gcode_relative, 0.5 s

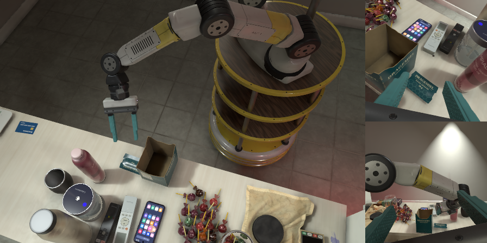R 436 -119 425, 64 77 -7, 76 -61 20, 110. L 806 163 146, 28 63 -72, 92 -38 3, 62. Camera 786 671 1042, -18 -46 -87, -89 45 -5

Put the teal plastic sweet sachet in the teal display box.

T1 G91 G1 X-0.1 Y0.3 Z0.1
T2 G91 G1 X15.1 Y9.6 Z-41.2 A-1.6 B2.4 C4.0 S62.1
